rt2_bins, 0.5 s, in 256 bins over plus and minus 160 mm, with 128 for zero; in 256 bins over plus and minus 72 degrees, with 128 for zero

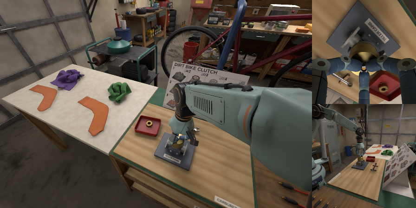R 335 372 125, 1 1 -100, -46 89 1, 8, tips 0 -12 132, 11 6 132, -10 6 132. Base. Camera 41 261 615, 57 45 -69, 62 -78 0

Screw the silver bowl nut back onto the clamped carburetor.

0 128 128 128 128 130 25 255 128 128 128 128 128 128 128 128 128 128 128 128
